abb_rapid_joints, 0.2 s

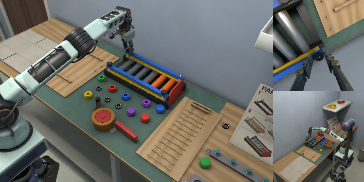R joints 10 70 43 40 -38 59 26, 808 72 121, 33 13 -94, 16 97 19, 40. Torso joints 370. Base. Camera -102 -668 924, 57 42 -70, 61 -79 2
MoveAbsJ [10.5,70.3,43.1,40.1,-38.4,58.9,26.2], vmax, fine, tool0;
g_MoveTo 39.8;
Set_torso [370.3];
Set_base [0.0,0.0,0.0];

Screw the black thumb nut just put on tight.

MoveAbsJ [13.5,72.8,49.1,38.9,-38.8,59.3,-5.3], vmax, fine, tool0;
